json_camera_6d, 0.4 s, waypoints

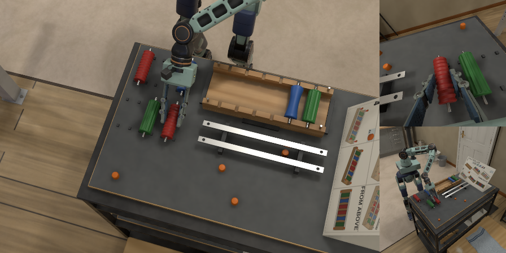R -56 -28 1548, -16 90 42, -96 -24 15, 39. Camera 1485, -6 -37 -93
{"arm": {"position": [-0.056, -0.028, 1.548], "rotation": [-0.230, 0.376, -0.898, -0.960, -0.239, 0.145], "gripper": 0.039}}

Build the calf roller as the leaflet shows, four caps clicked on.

{"arm": {"position": [-0.028, -0.059, 1.488], "rotation": [-0.230, 0.377, -0.897, -0.960, -0.239, 0.146], "gripper": 0.018}}
